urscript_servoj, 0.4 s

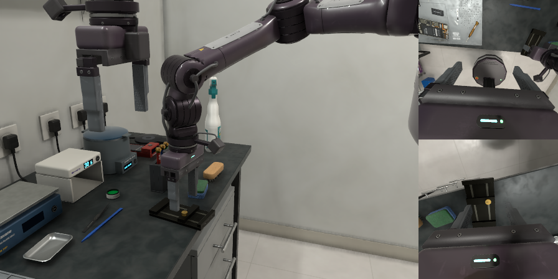R joints 89 27 -112 77 -67 4 -30, 541 -163 64, 0 0 -100, 15 99 0, 70. L joints 125 11 -120 79 -76 38 154, 543 64 320, 0 0 -100, 0 -100 0, 110. Torso joints 722. Camera 266 491 444, 30 -90 -32, -95 -31 1
servoj([1.5499, 0.4777, -1.9616, 1.3505, -1.1722, 0.0635, -0.5261]) # right
rq_move(93) # right
servoj([2.1819, 0.1911, -2.0900, 1.3760, -1.3186, 0.6563, 2.6810]) # left
rq_move(0) # left
set_torso([0.722])

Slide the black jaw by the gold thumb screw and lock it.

servoj([1.4942, 0.4513, -1.9779, 1.2926, -1.1251, 0.0484, -0.5492]) # right
rq_move(172) # right
